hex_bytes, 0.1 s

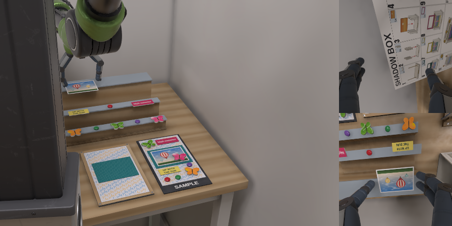R -242 600 1183, 1 100 0, -93 0 -37, 88, tips 0 -54 146, 12 52 147, -12 52 147. L -710 455 1053, -31 71 63, 1 66 -75, 126, tips 0 75 145, 12 -74 147, -12 -74 147. Camera 740, 3 51 86, 100 -5 0

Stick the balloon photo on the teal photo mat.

7CD7F783F8008008004C9800800800800800800800800800800800800800800800000800800800800800800800800800
